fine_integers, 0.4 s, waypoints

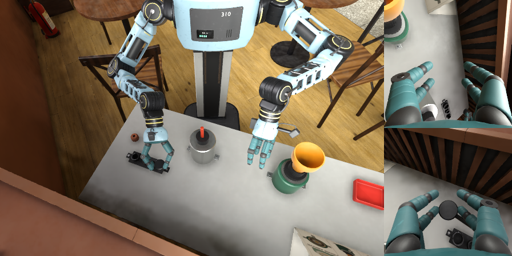R 625 -205 215, 79 7 -61, 9 -100 0, 32, tips 19 -24 131, 19 24 131, -19 26 131, -19 -25 131. L 622 130 272, 56 -11 -82, 70 -46 54, 55, tips 19 36 131, 19 -35 131, -19 -35 131, -19 36 131. Base. Camera 921 -40 960, -51 -6 -86, -3 100 -5
62485,-20540,21484,-27828,-1347,-13677,3151,1858,-2393,13063,1857,2379,13114,-1857,2620,13102,-1857,-2528,13112,62230,12963,27227,23092,13389,6318,5502,1880,3586,13113,1857,-3536,13117,-1857,-3513,13076,-1857,3568,13130,0,0,0

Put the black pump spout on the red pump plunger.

55504,-12510,25648,-27750,-1486,-13578,3180,1858,-2398,13060,1857,2410,13121,-1857,1700,12992,-1857,-1832,12953,62234,12965,27220,23088,13389,6322,5552,1876,3585,13117,1857,-3583,13155,-1857,-3559,13158,-1857,3564,13136,-6,4,3
